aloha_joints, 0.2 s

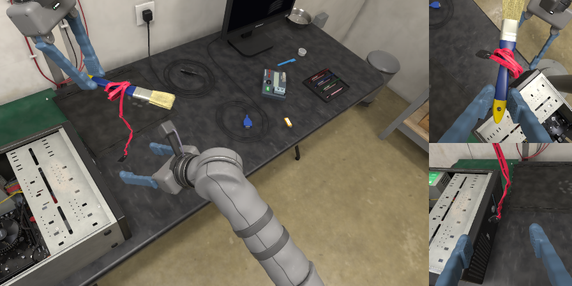R joints 51 39 -47 114 97 -77 12, 539 -30 273, 28 71 -64, 93 -37 0, 85. L joints 103 26 -75 74 -113 121 -78, 590 78 463, 0 -34 -94, -100 0 0, 18. Camera 218 -192 879, 58 1 -82, 21 -97 13
[1.800, 0.458, -1.303, 1.285, -1.969, 2.108, -1.359, 0.14, 0.887, 0.684, -0.818, 1.995, 1.700, -1.346, 0.211, 0.68]

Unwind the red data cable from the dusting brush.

[1.799, 0.459, -1.301, 1.286, -1.969, 2.107, -1.358, 0.00, 0.884, 0.570, -0.856, 1.930, 1.594, -1.343, 0.241, 0.42]
